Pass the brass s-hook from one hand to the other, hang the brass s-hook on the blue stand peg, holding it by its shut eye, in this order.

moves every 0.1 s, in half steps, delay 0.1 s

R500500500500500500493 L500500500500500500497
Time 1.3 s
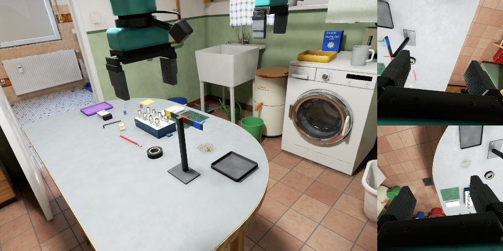C527 R558532444500600500422500437094 L475540359500600500424500435094

R500502500 L506502505499502502500
R502506501497502500487 L513504512498504503497
R504512501494504501500 L528510526497512508500
R504518501490506500493 L543516543493520512497
R507524500486508499500 L561522559488532519500
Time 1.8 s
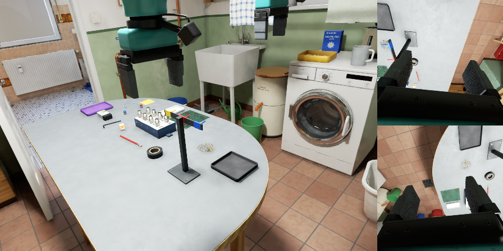C527 R559533444500600498421498438076 L480542363496600498420496441085

R507530500483510500494 L574528571483544525497
R510532500477514500500 L579530578481554528500
R510534500472518501493 L577532581477562530497
R510536500469520501500 L568536579475566529500
R510536497466522502493 L560538576474568528500
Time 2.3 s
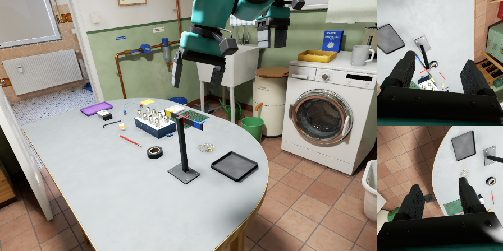C527 R561542444498597477414486450060 L499549383468594489407467486079

R508536499464522501500 L553542573473568525500
R508534499464522501493 L546542572473568525495
R508534499463522502500 L538548572472570524500
R508532499465522503493 L534550568471568521497
R507534500465522503500 L528556569470568520500
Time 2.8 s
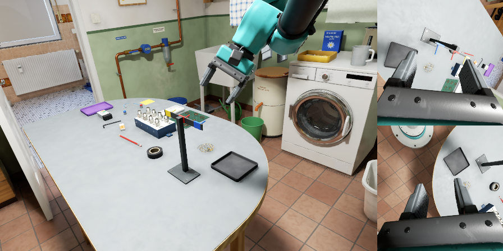C527 R563551444490586451407474473046 L511560401443582495426452547074

R507534500465522503493 L521560569470570520497
R509534502465522503500 L511566568470570520500
R507532500468520503494 L503570565471568518497
R508532503472518504500 L496576565470568517500
R508530503476514505500 L490582566468570516497
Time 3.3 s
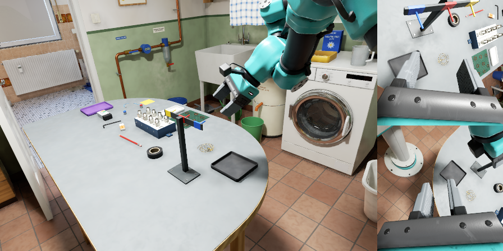C527 R565561444474564428406466505026 L516578422431571516487467593065

R508528503482512504500 L485590566471568515500
R506524502486508502500 L484596568471566515500
R503518502489506502500 L479602567474560515500
R502512501 L476604567479550511500
L473596555488532506500
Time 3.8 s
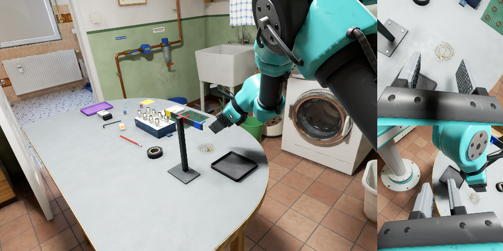C527 R567567445465552422408465518026 L512604440436568537547496588062

R502502501500502500500 L474584541496514502497
L476560525
R502500501500500500500 L482540514
R500498500 L489518504
L496506502
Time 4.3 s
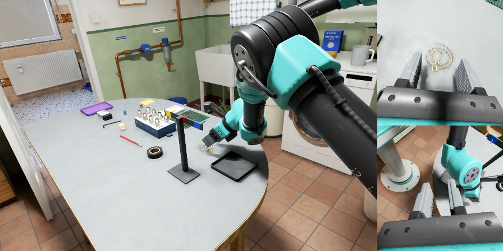C527 R567568445465552422408465518026 L507621449439568540556501583059

hold
hold
L498500499500500500497
L498502499
L498506499500500500497
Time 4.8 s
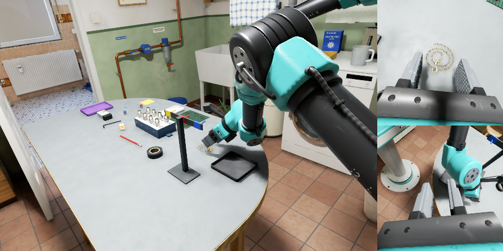C527 R567567445465552422408465518026 L507621449439568540556500583056

L497512498
L495516496500500500497
L494522498
L496526499500500500497
L497524498
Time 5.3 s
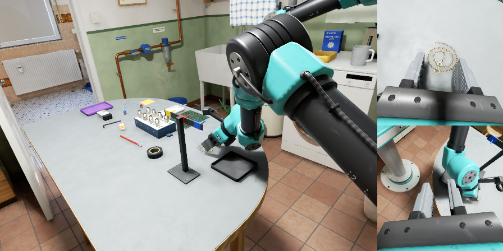C527 R567567445465552422408465518026 L506626448439568540556500583048

L498518499500498500497
L498514499
L500508500500500500497
L500504500
L500504500500500500497
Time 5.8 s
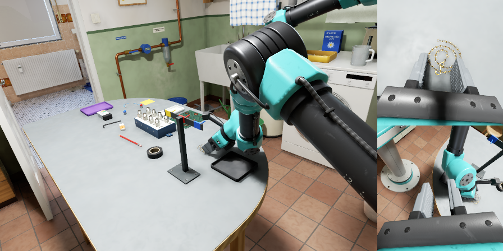C527 R567567445465552422408465518026 L505629448439568540555500583042

hold
L500502500500500500497
hold
L498502499498500499497
hold
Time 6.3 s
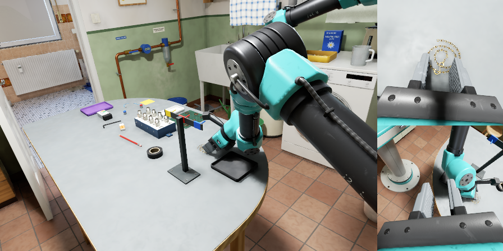C527 R567567445465552422408465518026 L506629448439568540555500584033

L500502500499500502497
hold
L500502500500500500497
hold
L498502499500500500497
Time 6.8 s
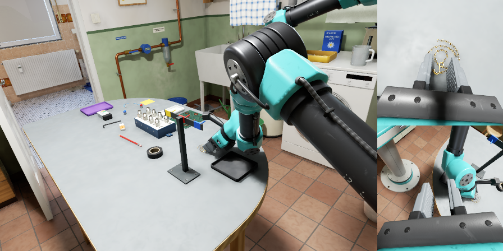C527 R567567445465552422408465518026 L505629448439568540555500584027

hold
L500502500498500499497
hold
L500502500499502502497
hold
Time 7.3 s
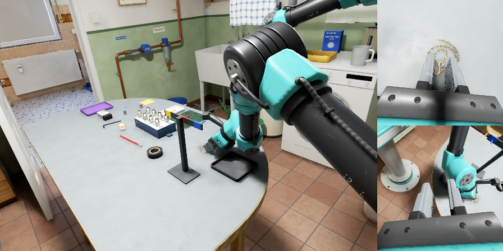C527 R567567445465552422408465518026 L505629448439568540555500584022

L500502500500500500497
hold
L498502499500500500497
hold
L498502499498500499497
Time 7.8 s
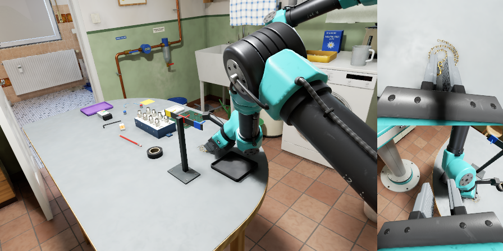C527 R567567445465552422408465518026 L505629448439568541555500583013

hold
L501502498500500500497
hold
L500502500
hold
hold
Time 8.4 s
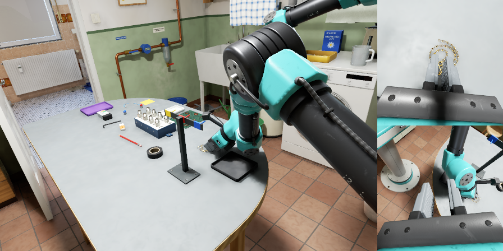C527 R567567445465552422408465518026 L505630448439568541555500583010

L500492500
L501476498
L502452497
L502432494
L504408488
L508394483500498500500
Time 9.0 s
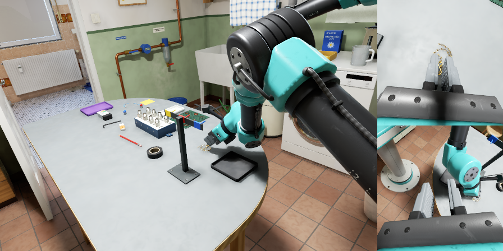C527 R567567445465552422408465518026 L506622447439568541555500583010

L512390474500490497500
L511402468502478491500
L513422467506460482500
L511446468509442472500
L515462471511436463500
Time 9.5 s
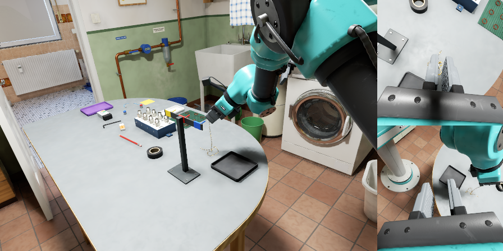C527 R567567445465552422408465518026 L508594440438572533541494591010

R498502499 L516470472511438458500
R490506497496502502500 L516472472511440456500
R479512494492504504500 L516474472512444454500
R461522488484508505500 L519476474513448450500
R442532481473512509500 L522476474514450445500
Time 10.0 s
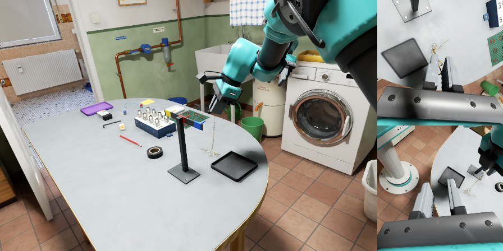C527 R565569444463550421409465521026 L513585432459590512482479596010

R421540475458522513500 L522474474516456442500
R409542471444530515500 L523474473518462443500
R403542469439534514500 L519474474516468449500
R403538469440536510500 L517476478511476458500
R415526466450532507500 L513482482510484470500
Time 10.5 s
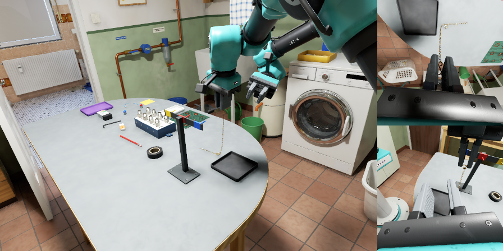C527 R543579437442511419420470553026 L519578425502598518438487577010

R433514466462524504500 L508488486506492482500
R453504472476514502500 L503494492502496491500
R472500481487508500500
R489496492
hold
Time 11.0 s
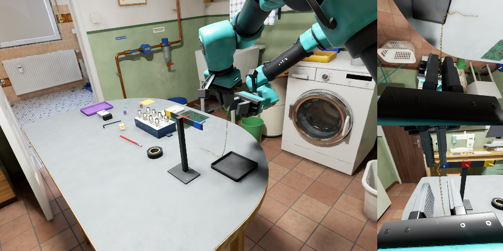C527 R527583429428485432433487573026 L521575422515596524431493572010

hold
hold
hold
hold
hold
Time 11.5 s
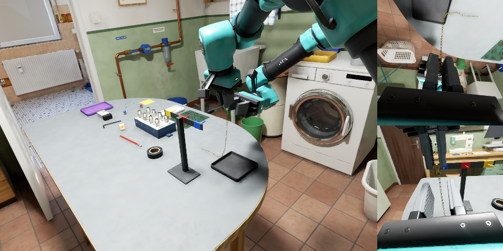C527 R527583429428485432433488573026 L521575422515596524431493572010

hold
R498500496500500500497
R493500492500502500500
R487498488501504498497
R483498482502506497500
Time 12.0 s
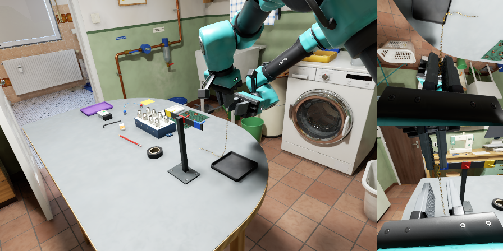C527 R526583428428485433434488574023 L521575422515596524431493572010

R480498480502506497500
R480498483502506497500
R485498486502504497500
R490498493503502500500
R495498496502502501497
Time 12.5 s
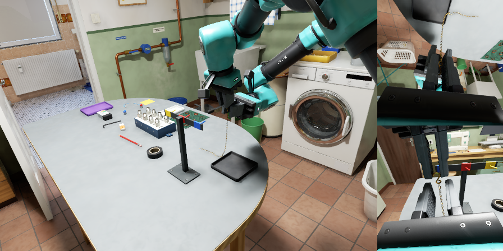C527 R522582424424488436437488577021 L521575422515596524431493572010

R498500499500500500500
R500500500
R500500500500500500497
hold
R500500500500500500497
